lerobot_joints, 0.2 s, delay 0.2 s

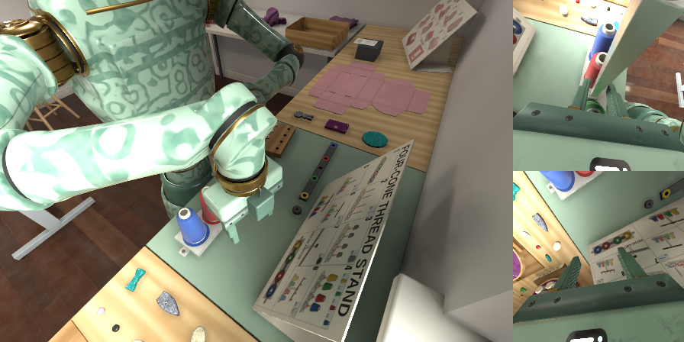R joints 98 41 -91 91 125 -108 -81, 530 -221 242, 0 1 -100, 26 97 1, 68. L joints 60 22 -85 114 73 -58 13, 339 -102 133, 0 -71 -70, -100 0 0, 31. Torso joints 330. Base. Camera 668 -369 604, -41 52 -75, 83 56 -6
{"right_j1.pos": 98.3, "right_j2.pos": 40.8, "right_j3.pos": -91.3, "right_j4.pos": 90.6, "right_j5.pos": 125.5, "right_j6.pos": -108.0, "right_j7.pos": -80.8, "right_grip.pos": 62, "left_j1.pos": 60.5, "left_j2.pos": 22.3, "left_j3.pos": -84.7, "left_j4.pos": 113.8, "left_j5.pos": 72.5, "left_j6.pos": -58.1, "left_j7.pos": 13.1, "left_grip.pos": 28, "t1.pos": 329.6, "forward.pos": 0.0, "left.pos": 0.0, "turn_left.pos": 0.0}

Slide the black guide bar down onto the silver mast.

{"right_j1.pos": 98.4, "right_j2.pos": 40.7, "right_j3.pos": -91.3, "right_j4.pos": 90.6, "right_j5.pos": 125.5, "right_j6.pos": -108.1, "right_j7.pos": -80.7, "right_grip.pos": 62, "left_j1.pos": 63.0, "left_j2.pos": 26.3, "left_j3.pos": -83.8, "left_j4.pos": 118.3, "left_j5.pos": 76.1, "left_j6.pos": -59.6, "left_j7.pos": 14.1, "left_grip.pos": 28, "t1.pos": 329.6, "forward.pos": 0.0, "left.pos": 0.0, "turn_left.pos": 0.0}
